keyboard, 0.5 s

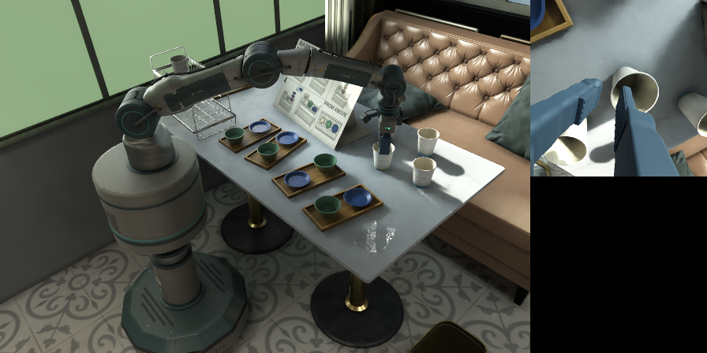R 327 857 1222, 3 99 14, 19 -14 97, 22. Base. Camera 1717, -4 62 79, 100 7 0

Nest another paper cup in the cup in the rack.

> d1 f38 w3 x15
